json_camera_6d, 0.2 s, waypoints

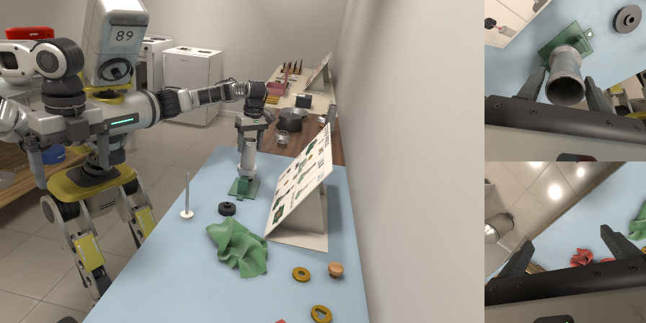R -321 18 635, -9 90 43, 62 -29 73, 110. L 25 -50 1190, -9 90 43, -87 13 -47, 64. Base. Camera 633, 9 -90 -43
{"right": {"position": [-0.321, 0.018, 0.635], "rotation": [-0.780, -0.332, 0.530, 0.618, -0.285, 0.732], "gripper": 0.110}, "left": {"position": [0.025, -0.050, 1.190], "rotation": [0.475, 0.418, -0.774, -0.875, 0.133, -0.466], "gripper": 0.064}, "base": [0.000, 0.000, 0.000]}

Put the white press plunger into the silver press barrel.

{"right": {"position": [-0.321, 0.018, 0.635], "rotation": [-0.780, -0.332, 0.530, 0.619, -0.285, 0.732], "gripper": 0.110}, "left": {"position": [0.028, -0.078, 1.177], "rotation": [0.477, 0.417, -0.774, -0.874, 0.133, -0.467], "gripper": 0.064}, "base": [0.000, 0.000, 0.000]}
